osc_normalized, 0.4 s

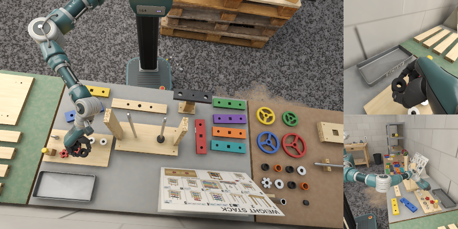R 743 -283 101, 47 18 -87, 36 -93 1, 18, tips 15 24 124, 16 70 125, 6 44 63, -10 41 57, -22 41 51. Base. Camera 879 3 933, -34 12 -93, 6 99 10

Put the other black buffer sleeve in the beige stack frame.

[-0.074, 0.148, 0.571, 0.011, -0.006, -0.088, 0.95, 0.000, 0.000, 0.000, 0.000, 0.000, 0.000, 0.000, 0.000, 0.000, -0.006, 0.009, -0.007, 0.000, 0.000, 0.000, 0.000, 0.000, 0.000]
